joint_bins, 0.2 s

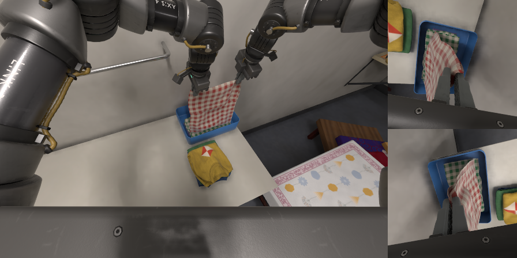R joints 113 20 -125 80 -54 15 41, 670 -201 345, 25 10 -96, -89 -36 -27, 3. L joints 114 -10 -120 77 -67 16 108, 591 -3 345, 24 10 -97, 89 36 26, 8. Torso joints 855. Base. Head 0 56. Camera 121 0 759, 56 0 -83, 0 -100 0

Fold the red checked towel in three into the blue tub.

121 124 130 118 127 126 124 13 124 126 123 123 131 123 126 13 128 128 128 128 128 128
